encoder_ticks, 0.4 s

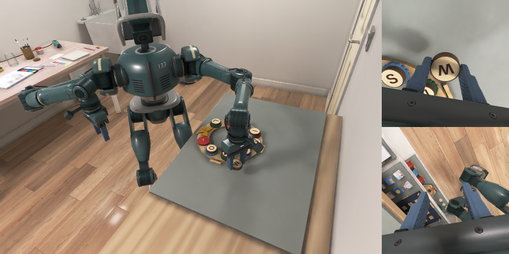R joints 99 58 -78 119 -75 105 -60, 373 -233 156, 0 0 -100, -84 -54 0, 54. L joints 93 30 -88 57 -90 95 -137, 605 251 83, 0 1 -100, 28 -96 -1, 44. Torso joints 256. Base. Camera 1196 -4 760, -78 13 -62, 21 97 -7
3178,2713,1157,3404,1189,3237,1369,54,3109,2388,1045,2693,1020,3124,490,44,256,0,0,2048

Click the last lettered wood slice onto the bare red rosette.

3178,2713,1157,3404,1188,3236,1369,54,3122,2467,1033,2893,1045,3123,1081,34,256,0,0,2048
